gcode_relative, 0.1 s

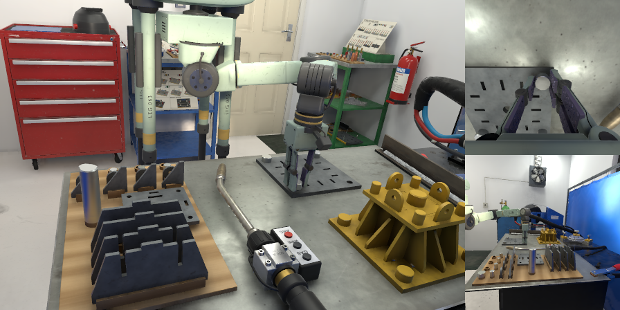R 634 136 45, 0 0 -100, -1 -100 0, 26. Base. Camera 1265 -314 432, -84 36 -40, 36 93 8

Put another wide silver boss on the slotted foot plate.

G91 G1 X0.0 Y-0.2 Z-1.8 A0.0 B0.0 C0.0 S0.0
